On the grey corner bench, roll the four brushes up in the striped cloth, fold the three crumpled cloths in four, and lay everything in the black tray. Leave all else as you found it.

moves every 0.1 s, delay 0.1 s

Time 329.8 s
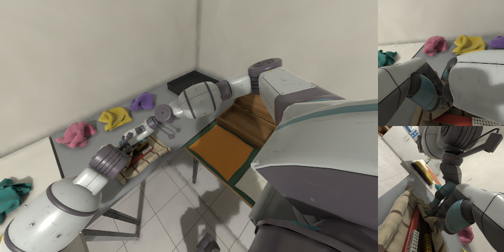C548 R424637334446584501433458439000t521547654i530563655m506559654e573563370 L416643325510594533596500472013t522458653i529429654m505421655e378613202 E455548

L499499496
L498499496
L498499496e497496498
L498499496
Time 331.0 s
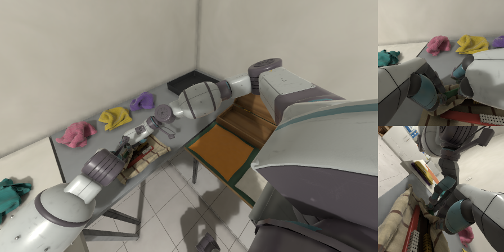C548 R424637334446584501433458439000t521547654i530563655m506559654e574563370 L414641320510594533596500472002t523451651i529432652m505425654e376611197 E455548

L498499496t499502501i501498501m500500501
L498499496t499503501
L499499496
L499499496t500501500
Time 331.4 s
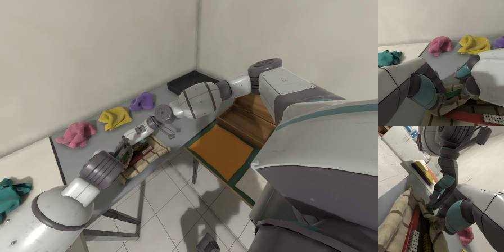C548 R424637334446584501433458439000t521547654i530563655m506559654e574563370 L413641318509594533596501473003t522451652i530431653m505426654e375611196 E455548

L499499496i500501500m500501499
L499499496t500499500
L499499496t499504501i500497501m500501500
L499499496t499501502i500500501m500503501
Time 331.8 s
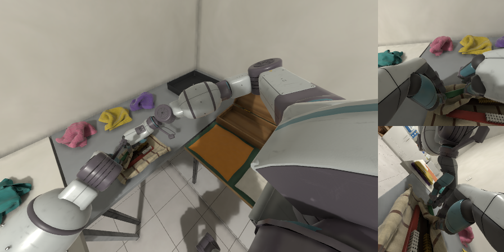C548 R424637334446584501433458439000t521547654i530563655m506559654e574563370 L413640316509594533596501472002t522452652i530431653m505427653e375611194 E455548

Li500502501
Lt500497500i500504500m500504500
Lt500499500i500501500m500501500
Lt500506500i500494500m500496500
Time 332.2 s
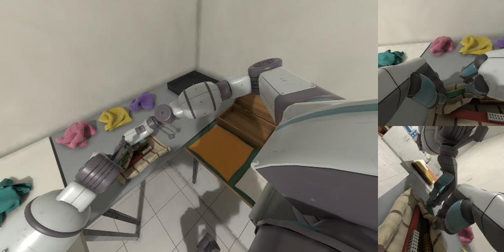C548 R424637334446584501433458439000t521547654i530563655m506559654e574563370 L413640315509594533596501472000t521452653i530433654m505430654e375611193 E455548

L500499501499500500500t500510500i500490500m500492500
L500499502498501501500t500512500i500488500m500490500
L501499502497501501500t500511500i500489500m500490500
L501499502496501501500
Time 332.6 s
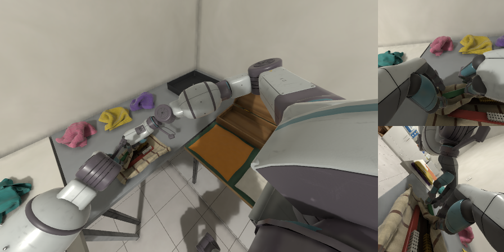C548 R424637334446584501433458439000t521547654i530563655m506559654e574562370 L413640316509595531596501472022t521463653i530421654m505421654e375611194 E455548

L501498503496502501500
L501498503497502501500
L501498502497501501500
L501498502497501501500
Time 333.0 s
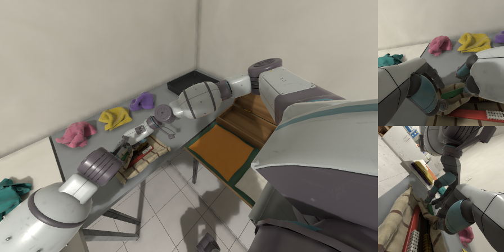C548 R424637334446584501433458439000t521547654i530563655m506559654e574562370 L413640317508596526595500470032t521468653i530416654m505416654e375610198 E455548

L501498503497502501500
L500499503497501501500
L500499502497501500500
L501500501498501500500
